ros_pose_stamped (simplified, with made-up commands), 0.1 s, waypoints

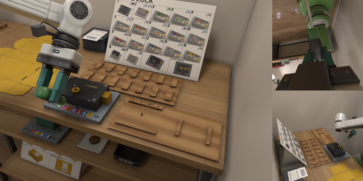R 475 72 1013, -72 -5 -69, 7 -100 0, 33. Base. Camera 155 -299 1368, 74 31 -60, 41 -91 4
pose: {position: {x: 0.4747, y: 0.0725, z: 1.0133}, orientation: {x: 0.918, y: 0.031, z: -0.395, w: 0.014}}
gripper: {position: 0.0332}
base: {forward: 0.0000, left: 0.0000, turn_left: 0.000}

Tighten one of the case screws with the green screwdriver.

pose: {position: {x: 0.5189, y: 0.0757, z: 1.0367}, orientation: {x: 0.968, y: 0.033, z: -0.250, w: 0.008}}
gripper: {position: 0.0307}
base: {forward: 0.0005, left: 0.0000, turn_left: 0.000}
